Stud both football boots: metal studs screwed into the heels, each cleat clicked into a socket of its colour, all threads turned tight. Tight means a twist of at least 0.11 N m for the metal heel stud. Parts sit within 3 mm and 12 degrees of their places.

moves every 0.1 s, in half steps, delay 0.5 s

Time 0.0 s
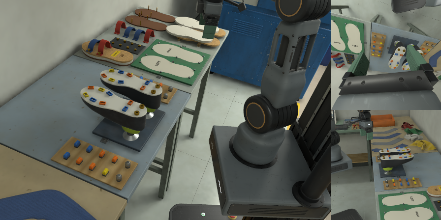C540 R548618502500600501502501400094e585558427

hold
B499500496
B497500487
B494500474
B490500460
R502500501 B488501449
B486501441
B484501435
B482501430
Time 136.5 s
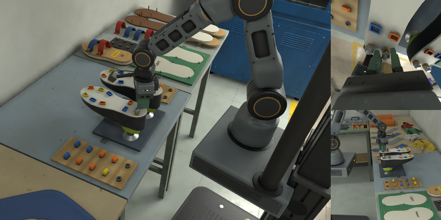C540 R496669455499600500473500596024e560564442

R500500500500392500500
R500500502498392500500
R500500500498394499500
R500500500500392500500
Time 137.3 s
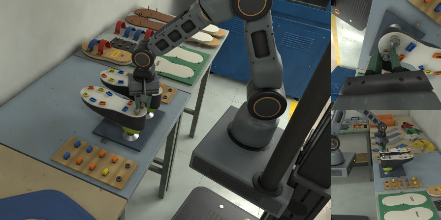C540 R496669455500600500403500476024e559564442

R500500502500394500500
R500500500500390500500
R500500500500390500500
R500500500498392500500
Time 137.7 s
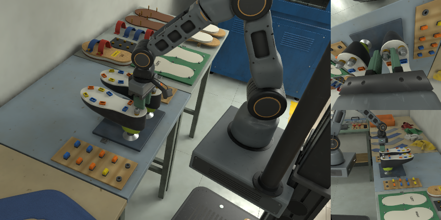C540 R496669455500600500462500408024e559564442

R500500500498394500500
R500500500500392500500
R500500500500392500500
R500500500500392500500
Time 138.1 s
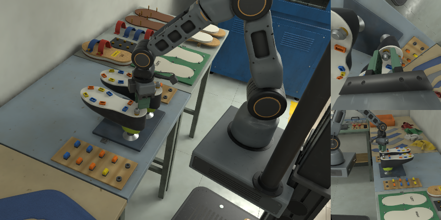C540 R496669455500600500532500405024e559564442

R500500500500402500500
R500500500498416500500
R500500500498438500500
R500500502500458500476
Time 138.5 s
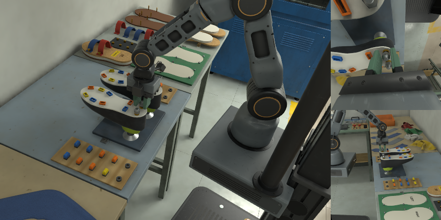C540 R496669455500600500595500470024e559564442

R500500500500478500500
hold
hold
R500498500500500500500
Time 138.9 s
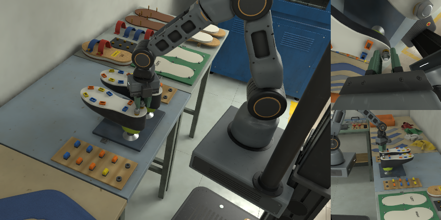C540 R496669455500600500592500538024e559564442

hold
hold
R500498500500514500500
R500498500500532500500
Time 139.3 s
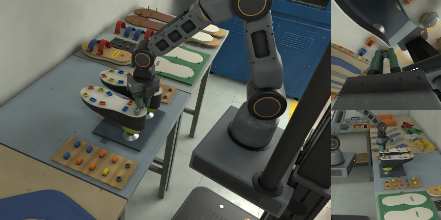C540 R496669455500600500586500551018e559564442

R500500500500554500500
R500500500502572500500
R500500500502590500500
R500500500502602500500
R500500500502608500500
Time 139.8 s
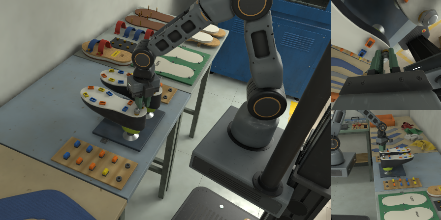C540 R496669455500600500590500544017e559564442

R500500500502612500500
R500500500502612500500
R500500500502610500500
R500500500500610500500
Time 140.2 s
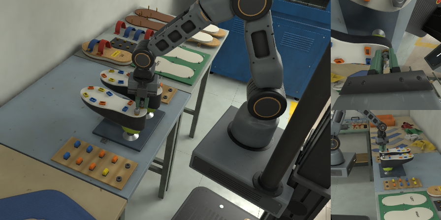C540 R496669455500600500599500485017e559564442

R500500500500610500500
R500500500502612500500
R500500500502612500500
R500500500502612500500
